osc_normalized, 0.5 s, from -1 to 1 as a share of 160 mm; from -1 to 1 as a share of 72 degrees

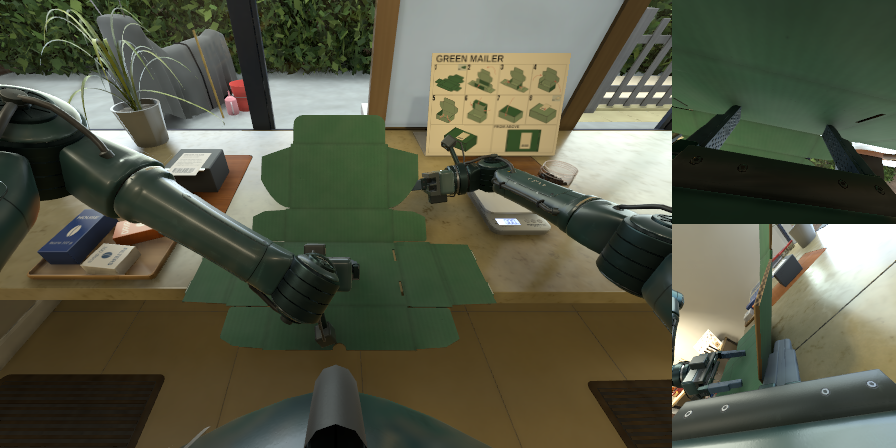R 621 -131 989, 8 97 -23, 85 -18 -50, 0. L 438 31 938, 72 -1 -69, 2 100 0, 110. Base. Head 0 42. Camera 112 0 1337, 75 0 -67, 0 -100 0

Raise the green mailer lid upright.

[-0.278, -0.019, 0.157, -0.030, -0.310, 0.183, 1.00, 0.000, 0.000, 0.000, 0.000, 0.000, 0.000, -1.00, 0.000, 0.000, 0.000, 0.000, 0.000]
